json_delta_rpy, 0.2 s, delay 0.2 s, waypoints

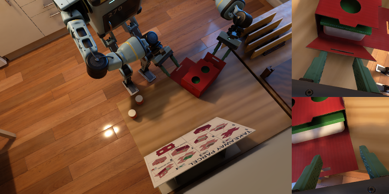R 529 4 52, 76 12 -64, 15 -99 0, 67. L 633 235 64, 11 -71 -70, -99 -16 0, 47. Base. Camera 963 -375 1038, -37 16 -91, 61 79 -11

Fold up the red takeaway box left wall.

{"right": {"position": {"x": -0.8, "y": -0.3, "z": 0.3}}, "left": {"position": {"x": 4.0, "y": -25.2, "z": 7.0}, "rotation": {"roll": 0.0, "pitch": 0.0, "yaw": -0.1}}, "base": {"forward": 0.8, "left": -0.1, "turn_left": 0.0}}
